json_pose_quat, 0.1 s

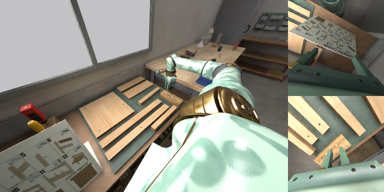R 308 -654 119, 1 1 -100, 74 -67 0, 22. L 494 176 402, 0 0 -100, 0 100 0, 110. Base. Head -56 42. Camera 127 -69 574, 41 -61 -67, -83 -56 0
{"right": {"position": [0.308, -0.654, 0.119], "rotation": [0.003, -0.915, -0.403, -0.007], "gripper": 0.022}, "left": {"position": [0.494, 0.176, 0.402], "rotation": [0.001, 0.000, 1.000, -0.001], "gripper": 0.110}, "base": [0.000, 0.000, 0.000], "head": [-0.977, 0.739]}

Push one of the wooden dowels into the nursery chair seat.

{"right": {"position": [0.307, -0.657, 0.093], "rotation": [0.004, -0.917, -0.399, -0.007]}}
